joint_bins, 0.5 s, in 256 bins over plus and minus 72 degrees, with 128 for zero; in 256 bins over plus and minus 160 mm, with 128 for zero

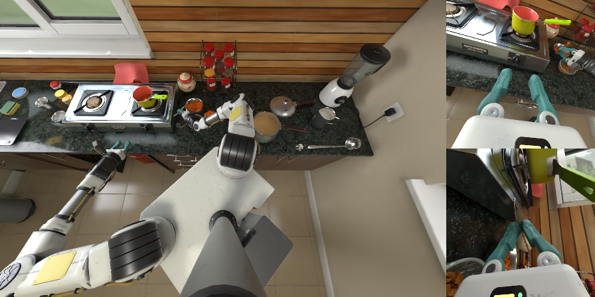R joints 58 108 44 86 -53 -47 49, 578 -238 110, 98 8 -20, 20 6 98, 1. L joints 67 92 62 111 24 -3 -125, 533 111 234, 63 -63 -45, -70 -71 0, 29. Torso joints 887. Camera -17 -39 913, 26 -25 -93, -70 -71 0

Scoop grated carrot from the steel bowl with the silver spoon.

131 133 136 129 129 129 146 0 128 128 128 128 128 128 128 103 128
